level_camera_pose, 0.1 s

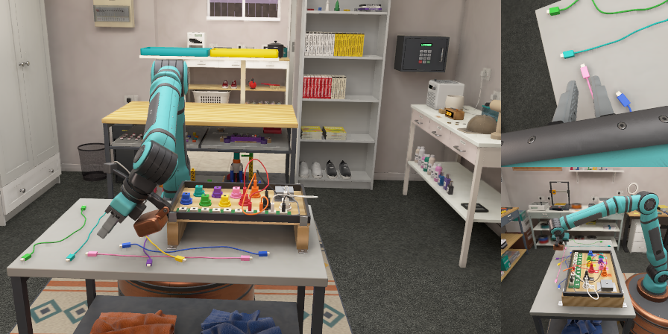R -346 496 1082, -59 80 7, 12 0 99, 21. Camera 568, 1 29 96, 100 -2 0
R414624520441580507512500599021

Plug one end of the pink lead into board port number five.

R411627521440580506510500599021
